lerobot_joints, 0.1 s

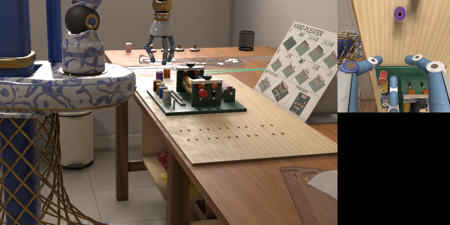R joints -41 19 6 124 -5 38 68, 318 263 916, 1 -2 -100, 96 -29 2, 51, tips 0 -34 146, 29 17 146, -29 17 147. Torso joints 536. Base. Camera 312 -1819 1338, 2 96 -29, 100 -1 2
{"j1.pos": -41.0, "j2.pos": 19.2, "j3.pos": 6.2, "j4.pos": 123.6, "j5.pos": -5.2, "j6.pos": 37.8, "j7.pos": 67.9, "grip.pos": 36, "thumb_x.pos": 0.0, "thumb_y.pos": -33.6, "thumb_z.pos": 146.3, "index_x.pos": 29.3, "index_y.pos": 16.6, "index_z.pos": 146.4, "middle_x.pos": -29.4, "middle_y.pos": 16.7, "middle_z.pos": 146.8, "t1.pos": 535.9, "forward.pos": 0.0, "left.pos": 0.0, "turn_left.pos": 0.0}

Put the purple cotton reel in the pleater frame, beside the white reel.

{"j1.pos": -46.5, "j2.pos": 25.1, "j3.pos": 6.0, "j4.pos": 116.4, "j5.pos": -4.6, "j6.pos": 38.5, "j7.pos": 77.1, "grip.pos": 36, "thumb_x.pos": 0.0, "thumb_y.pos": -33.2, "thumb_z.pos": 146.3, "index_x.pos": 29.4, "index_y.pos": 16.7, "index_z.pos": 146.4, "middle_x.pos": -29.5, "middle_y.pos": 16.8, "middle_z.pos": 146.7, "t1.pos": 535.8, "forward.pos": 0.0, "left.pos": 0.0, "turn_left.pos": 0.0}
